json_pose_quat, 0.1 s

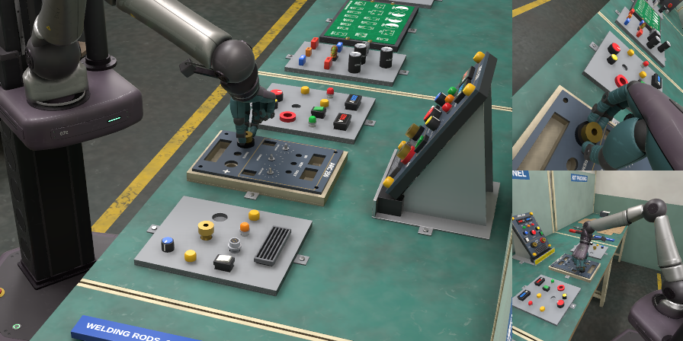R 472 235 51, 0 0 -100, -62 79 0, 24, tips 16 25 124, 24 64 125, 6 64 126, -10 41 66, -22 39 60. Base. Camera 1744 -600 870, -71 48 -51, 56 83 0
{"arm": {"position": [0.472, 0.235, 0.051], "rotation": [0.000, -0.328, 0.945, 0.002], "gripper": 0.024, "thumb": [0.016, 0.025, 0.124], "index": [0.024, 0.064, 0.125], "middle": [0.006, 0.064, 0.126], "ring": [-0.010, 0.041, 0.066], "little": [-0.022, 0.039, 0.060]}, "base": [0.000, 0.000, 0.000]}

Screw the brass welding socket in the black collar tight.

{"arm": {"position": [0.472, 0.234, 0.049], "rotation": [0.000, -0.167, 0.986, 0.001], "gripper": 0.007, "thumb": [0.016, 0.037, 0.121], "index": [0.023, 0.061, 0.124], "middle": [0.006, 0.060, 0.124], "ring": [-0.010, 0.041, 0.065], "little": [-0.021, 0.040, 0.058]}}
